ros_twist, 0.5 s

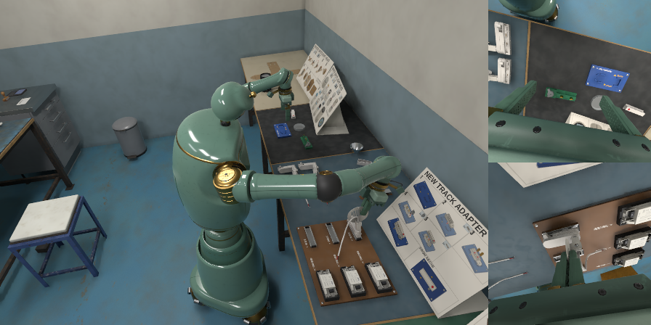R 574 -253 137, -29 -8 -95, -1 -100 8, 2. L 422 439 214, 0 -1 -100, 0 100 -1, 110. Base. Camera 116 -1010 1055, 3 79 -62, 99 -11 -10

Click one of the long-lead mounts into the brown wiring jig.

right_twist: {linear: {x: 0.018, y: -0.016, z: -0.034}, angular: {x: 0.13, y: 0.11, z: 0.00}}
right_gripper: {position: 0.000}
left_twist: {linear: {x: 0.000, y: 0.000, z: 0.000}, angular: {x: 0.00, y: 0.00, z: 0.00}}
left_gripper: {position: 0.110}
cmd_vel: {linear: {x: 0.000, y: 0.000}, angular: {z: 0.000}}
